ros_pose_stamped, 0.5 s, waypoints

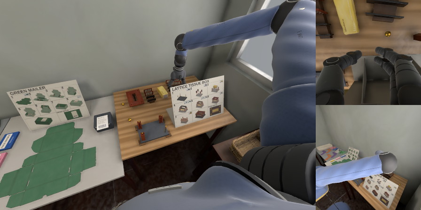R 770 -411 965, 0 0 -100, -11 -99 0, 35, tips 0 -30 176, 15 28 178, -15 28 178. Base. Head -19 48. Camera 131 -35 1587, 63 -22 -75, -33 -94 0
pose: {position: {x: 0.7698, y: -0.4112, z: 0.9655}, orientation: {x: 0.998, y: -0.057, z: 0.001, w: 0.001}}
gripper: {position: 0.0350}
thumb: {thumb_x: 0.0000, thumb_y: -0.0297, thumb_z: 0.1764}
index: {index_x: 0.0152, index_y: 0.0281, index_z: 0.1777}
middle: {middle_x: -0.0152, middle_y: 0.0275, middle_z: 0.1781}
base: {forward: 0.0000, left: 0.0000, turn_left: 0.000}
head: {pan: -0.337, tilt: 0.836}

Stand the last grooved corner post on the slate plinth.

pose: {position: {x: 0.7856, y: -0.6075, z: 0.9424}, orientation: {x: 0.999, y: -0.041, z: -0.001, w: 0.001}}
gripper: {position: 0.0347}
thumb: {thumb_x: 0.0000, thumb_y: -0.0298, thumb_z: 0.1763}
index: {index_x: 0.0152, index_y: 0.0289, index_z: 0.1778}
middle: {middle_x: -0.0152, middle_y: 0.0279, middle_z: 0.1782}
